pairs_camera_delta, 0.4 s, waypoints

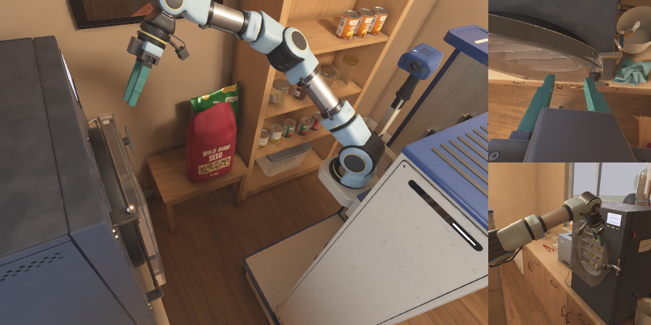R -275 -156 701, -43 88 21, -51 -43 75, 40. Camera 1823, 12 -64 -76

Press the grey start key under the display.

position x=-2 y=+4 z=-91 rotation rx=+15.8 ry=-7.7 rz=+11.8
